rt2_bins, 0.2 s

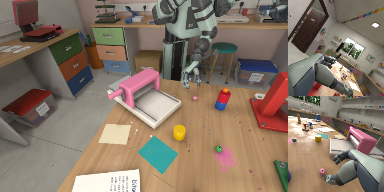R 503 -234 843, 58 -1 -82, -1 -100 1, 43, tips 12 11 104, 20 67 105, 5 67 105, -8 34 55. L 510 96 1108, 7 -100 -2, -99 -7 -11, 81, tips 13 10 103, 18 -89 104, 3 -89 105, -11 -90 102. Camera 961 -601 1246, -75 20 -64, 31 95 -7

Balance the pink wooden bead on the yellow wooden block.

0 134 128 121 128 128 128 118 128 128 128 128 128 128 128 128 128 128 128 128 128 128 128 128 128 128 0 128 128 128 128 128 128 128 128 128 128 128 128
